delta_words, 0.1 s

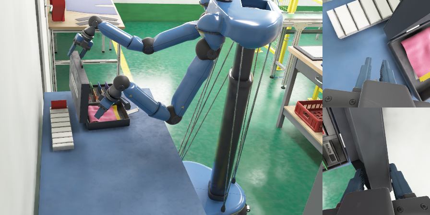R -418 851 1983, -50 85 -17, -81 -52 -27, 52. L -222 962 1563, -47 87 16, 32 0 95, 20. Base. Camera 1102, 4 50 87, 100 -8 0

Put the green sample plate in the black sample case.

R right 18 down 1 away 6 tipaway 0 close 1 L left 12 up 1 near 2 ccw 3 B500500500
